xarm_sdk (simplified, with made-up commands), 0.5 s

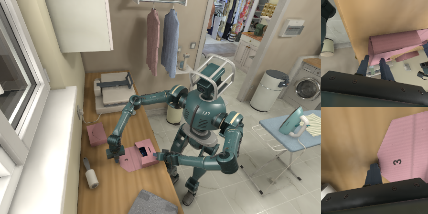R 593 -260 918, 1 0 -100, -91 42 -1, 0. L 380 -91 949, -9 -78 -63, 81 -42 41, 30. Base. Camera 929 350 1920, -61 -50 -62, -67 74 7
right.set_servo_cartesian([592.7, -260.4, 917.9, -179.7, 0.3, -115.0])
right.set_gripper_position(0)
left.set_servo_cartesian([379.9, -90.6, 949.4, 146.8, 41.6, 38.9])
left.set_gripper_position(234)
base.move(0.0, 0.0, 0.0)

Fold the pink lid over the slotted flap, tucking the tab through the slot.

right.set_servo_cartesian([587.2, -257.6, 910.1, -179.6, 0.3, -115.0])
right.set_gripper_position(3)
left.set_servo_cartesian([379.7, -90.3, 941.7, 148.1, 41.3, 39.7])
left.set_gripper_position(232)
base.move(-0.1, 0.0, 0.0)
